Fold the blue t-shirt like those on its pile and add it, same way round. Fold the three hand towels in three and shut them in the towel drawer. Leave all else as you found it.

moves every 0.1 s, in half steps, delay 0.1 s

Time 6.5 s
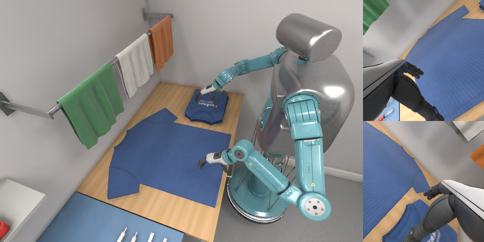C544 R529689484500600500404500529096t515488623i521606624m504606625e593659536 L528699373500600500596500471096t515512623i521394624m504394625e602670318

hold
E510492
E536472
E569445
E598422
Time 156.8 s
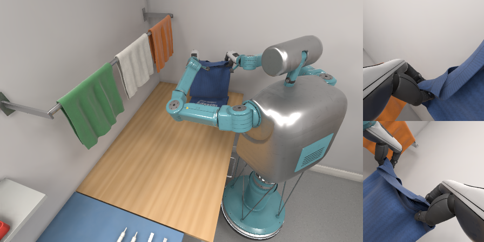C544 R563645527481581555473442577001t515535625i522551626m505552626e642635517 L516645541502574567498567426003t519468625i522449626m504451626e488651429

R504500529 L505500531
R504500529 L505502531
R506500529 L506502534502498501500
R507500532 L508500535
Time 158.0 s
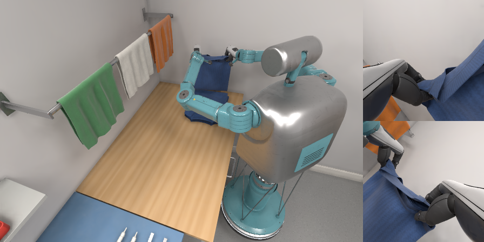C544 R567646545482581555475442577001t514535625i522551626m505552626e651636519 L520646563500573569500569427003t519468625i522449626m504451626e501649445

R508502526 L509504528
R507502523 L507504528502498501500
R507504523502502501500 L506502525
R506506520 L507504523
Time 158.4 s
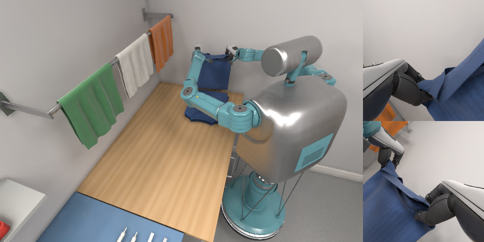C544 R568647552482581556475442577001t514535625i522551626m505552626e654637519 L522647570499572569500569428003t519468625i522449626m504451626e507648451

R505508518500502500500 L508508521503498499500
R506512516 L507512519
R504514515 L505516518
R503516512500502500500 L504516515502498501500
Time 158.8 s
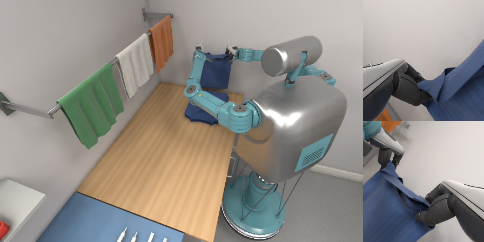C544 R570649556483581556476441577001t514535625i522551626m505552626e656639519 L523649574499571570501570429003t518468625i522449626m504451626e511648454

R504516511 L503516512
R503512508e509500500 L504514511
R502506505 L502508505
hold
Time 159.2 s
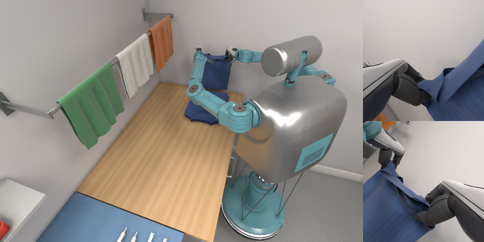C544 R570652558483581556477441578001t514535625i522551626m505552626e657640519 L524652577498571570502570429003t518468625i522449626m504451626e514649456

hold
R500500500
hold
hold
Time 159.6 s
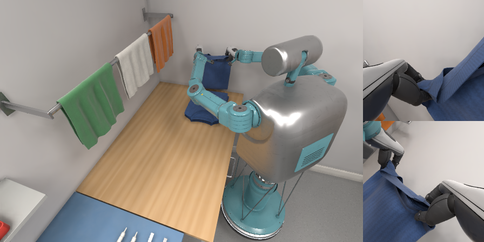C544 R570652558483581556477441578001t514535625i522551626m505552626e657640519 L524652577498571570502571429003t518468625i522449626m504451626e514649456

R501498498
L500498500
hold
hold
hold
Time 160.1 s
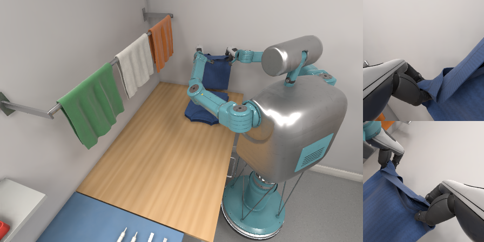C544 R570652558483581556477441578001t514535625i522551626m505552626e657640519 L524652577498571571502571429003t518468625i522449626m504451626e514649456

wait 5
R501500498
R501504498 L501504498
R500510496 L501510498
R500512496 L500512500
R499512493 L500512500
R499512493 L501512498
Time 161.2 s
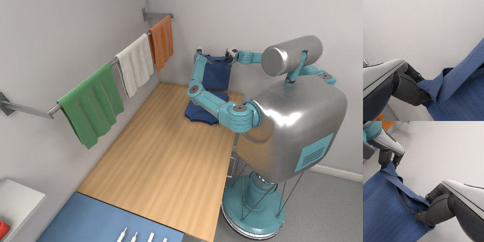C544 R570654557483581556477441578001t514535625i522551626m505552626e657641519 L524654577498571570502570429003t518468625i522449626m504451626e514650455

R499514493 L501514498
R499516493 L499516497
R498516490 L499516497
R498516490 L499516497
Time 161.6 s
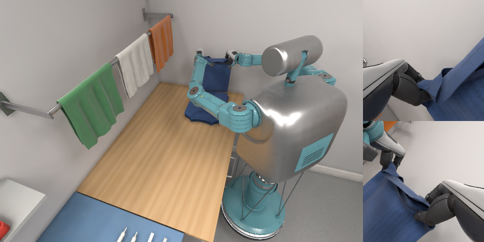C544 R570657556483581556477441578001t514535625i522551626m505552626e656643519 L524657576498571570502571429003t518468625i522449626m504451626e514653455

R498516490 L499518497
R497518488 L498518495
R495518487502500501500 L497518492502500501500
R496518485 L495518487502502501500
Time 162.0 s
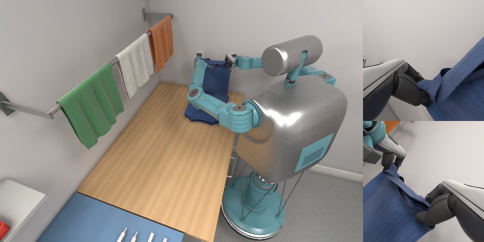C544 R569661553483581556477441577001t514535625i522551626m505552626e655645519 L524661575498571571502571429003t518468625i522449626m504451626e513657453

R496518485 L493518481
R495520482502500501500e494506499 L493518477501502498500
R496520480 L491522473501502498500e475518475
R494520480502500501500 L490522471502502501500
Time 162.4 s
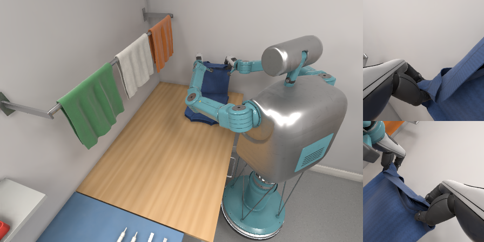C544 R568665550483580558477440576001t514535625i522551626m506552626e654647518 L523665571499570571501571430003t518468625i522449626m504451626e509661449

R494522480 L491522469502502501500
R494522480502500501500 L491522469500502500500
R494524480 L490522471500504500500
R493526477503500499500 L491526472
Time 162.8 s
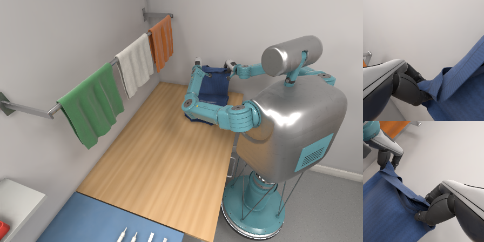C544 R567670546482579559478439576001t514535625i522551626m506552626e652651517 L520670564500570572500572430003t519468625i522449626m504451626e504666442

R492526474 L491528472502502501500
R492526474502502501500 L490526471502502501500
R492526474 L490528471501504498500
R492528474502500501500e483514494 L490530471
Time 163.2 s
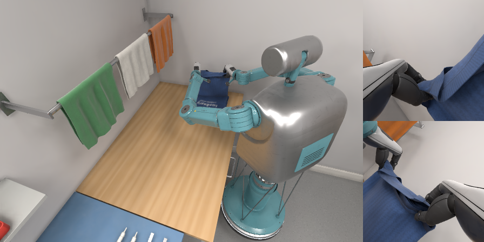C544 R565675541483578560478438575001t514535625i522551626m506552626e649654516 L519675559501569573498573431003t519468625i522449626m504451626e502670437

R491530473504500502500e483514494 L491530469502502501500
R491530472e480516491 L489528468502502501500
R491528472502502501500 L489528468
R491528472503502499500 L489528468500504500500
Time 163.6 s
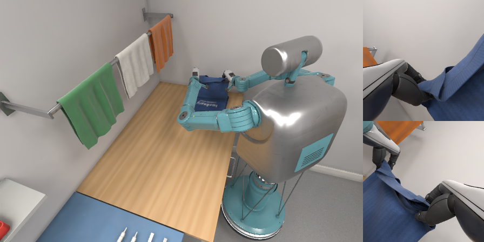C544 R563682534482577562479436574001t514535625i522551626m506552626e645658514 L516682551503568573497573432003t519468625i522449626m504451626e499675428

R491530472 L491532469500504500500
R491530472502500501500 L488530470502502501500
R491530472502500501500 L491528469503502499500
R491528472504500502500 L491528469
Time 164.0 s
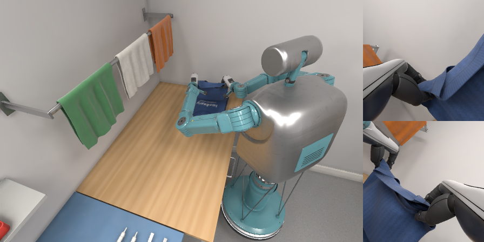C544 R561688528482576563480434573001t514535625i522551626m506552626e640663511 L514688544504567574496574433003t519468625i522449626m504451626e497679421

R491528472 L490528471500504500500
R491526473502502501500 L490528471502504501500
R491526472502502501500 L491528472
R493526472504500500500e480512486 L491526472503502499500
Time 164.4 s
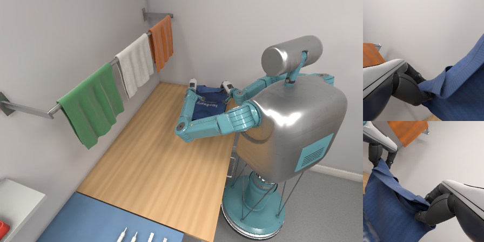C544 R560694523482574564480433572001t514535625i522551626m506552626e637667509 L512693539506567574495574433003t519468625i522449626m504451626e496680416

R492526474504500500500e481514484 L491524473503504499500
R492524476504500502500e487526481 L491524473504502500500
R492524474e492538476 L491524473504502500500
R492522474502500501500e495542473 L492524474
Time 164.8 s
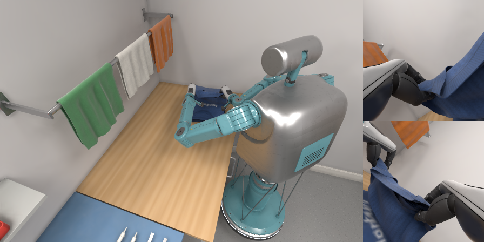C544 R558699517482572567481431570001t514535625i522551626m506552626e634671505 L510699533507565576494576435003t519468625i522449626m504451626e496683410

R492522476504500502500e494540471 L492522476502502501500
R493522477504500502500e497538470 L492522476503502499500
R493520477504500502500e497538470 L492522476503502499500
R493520477504500502500e496532471 L493520477502502501500
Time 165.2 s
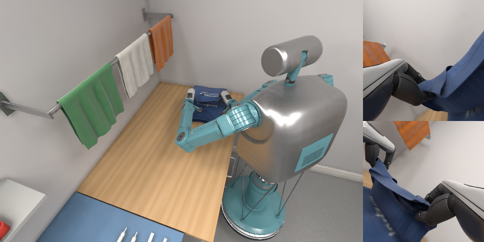C544 R556704512482571568482429568001t514535625i522551626m506552626e633682497 L508704527509563577493578437003t519468625i522449626m504451626e496686403

R494520480e495526473 L492518479502502501500
R494518480503500499500e494522475 L492518480503502499500
R494516480e494522475 L493518481503502499500
R493516481504500502500e496520476 L495516482
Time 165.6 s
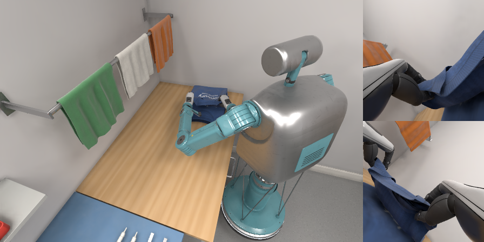C544 R555708507482569570482428567001t514535625i522551626m506552626e632687492 L507708522510562578492579439003t519467625i522449626m504451626e497687399

R494514484e495518478 L495514482502502501500
R495514482502500501500e497518479 L495514482
R496514485502500501500e497518479 L494514484503502499500
R495512487e499516479 L495514487
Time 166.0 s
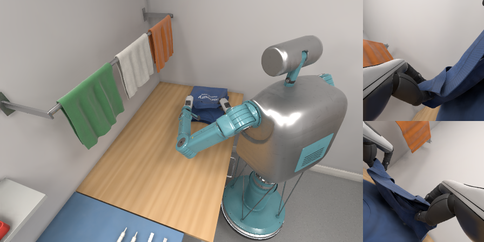C544 R554711504482568571483427566001t514535625i522551626m506552626e631690488 L506711519511561579491579440003t519467625i522449626m504451626e497688397

R495512487502500501500e499514479 L494512488
Re500508487 L497506492
R500502496
hold
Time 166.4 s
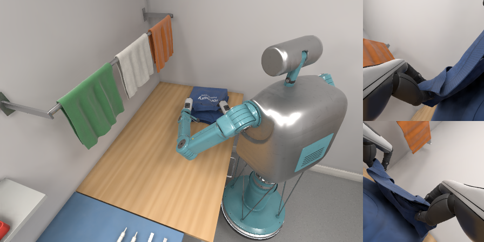C544 R553713501481567572483426565001t514535625i522551626m506552626e631693484 L505713516512560579491580440003t519467625i522449626m504451626e497688395

L500500500
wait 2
R500502496 L498502495
R498506490502502501500e499512484 L498506490502502501500
R496508485e498518477 L496508485
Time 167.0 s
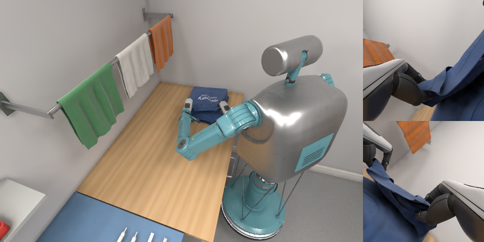C544 R553714501481567572483425565001t514535625i522551626m506552626e631693484 L505714516512560579491580441003t519467625i522449626m504451626e497688395

R496508480504500502500e499516475 L495508482503502499500
R496508480504500502500e497514474 L496508480
R497510479504500502500e497514474 L496512480503502499500
R495512478504500502500e496514471 L495512478503502499500
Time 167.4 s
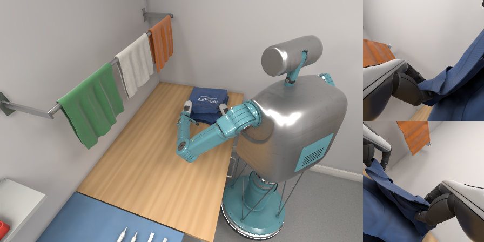C544 R552716496481565574484424563001t514535625i522551626m506552626e630697478 L504716511513558580490581442003t519467625i522448626m504451626e498689391

R495512478504500500500e496512471 L495512478503502499500
R497510479504502500500e496512471 L494510480504502500500
R496510480e497512474 L495510482
R497508483502500501500e500510478 L496508485
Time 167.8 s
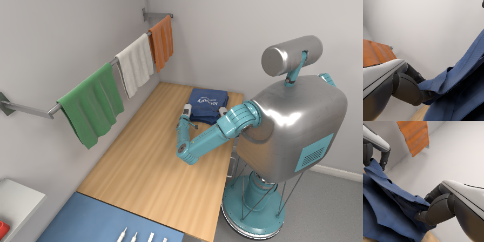C544 R551718492482562576485422561001t514535625i522551626m506552626e629700471 L503718507514556581490583445003t519467625i522448626m504451626e498689388

R498506486502500501500e501508480 L497508488500502500500
R499504493e502506487
hold
hold
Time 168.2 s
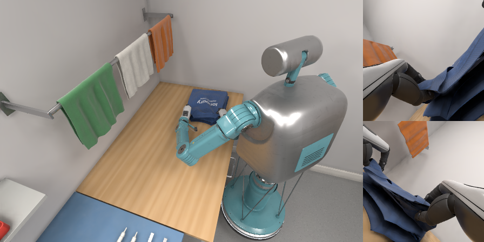C544 R551719490482562577486421560001t514535625i522551626m506553626e629701469 L502719505515556581490583445003t519467625i522448626m504451626e498689387

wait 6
Rt506540479i496473486 Lt502459480
Rt504528487i498484492m499493495 Lt500470488i498517492m501505496
Rt502506496i499503498m499507498e504504491 L501500498t497492496i499497498m500490499
Rt501491499i500515499m499513499 Lt496506499i500485500m500480501
Rt502489500i502519500m500515500 Lt497509500i502482500m500483500
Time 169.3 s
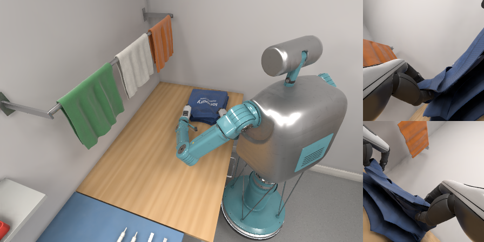C544 R551719490482562577486421560005t514536624i520555626m504557625e630701468 L502719505515556581490583445007t518466624i520444626m504444625e498688387

Rt501487501i502515499m500512500 Lt497511500i501486498m500488499
Rt500494501i501506500m500505500 Lt499506500i500494499m500497499
Rt500499500i500499500 Lt500501500i500501500
Rm500499500 Lm500502500
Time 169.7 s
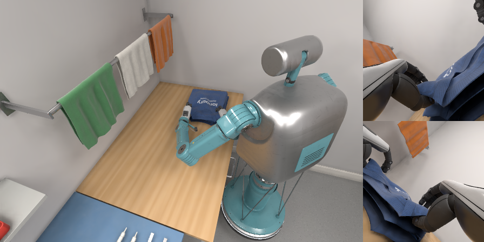C544 R551719490482562577486421560031t515524624i522571625m504570625e630701468 L502719505515556581490583445032t515476624i521429625m504430625e498689387

R498500499 L498500499
R499500497e505506489 Lm500501500
Re507510486
R501500498 L501500498
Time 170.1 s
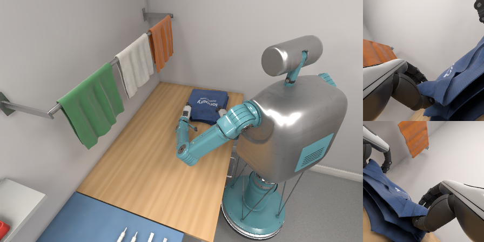C544 R551719490482562576485421560029t515525624i521569625m504569625e631702466 L502719505515556581490583445029t515475624i521431626m504432625e498688387

Re505506489 L499500497
hold
R499500497
hold
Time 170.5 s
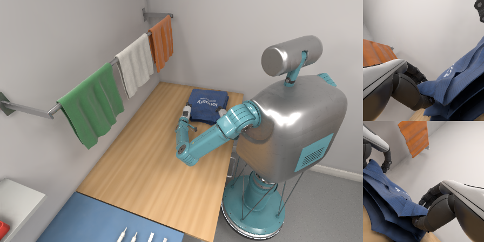C544 R551719490482562577486421560029t515525624i521569625m504569625e631703464 L502719505515556581490583445029t515475624i521431626m504432625e498688387

hold
hold
hold
B494502500
B482508500
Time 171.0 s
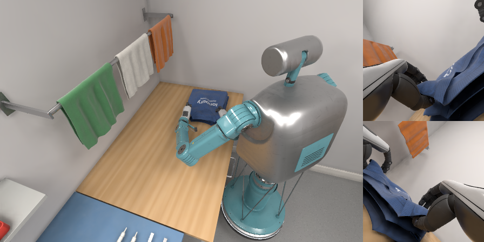C544 R550720489482562576486421560029t515525624i521569625m504569625e631703463 L502719504515556581490583444029t515475624i521431626m504432625e498688386

B468514500
B458519500
B454520500
B459518499
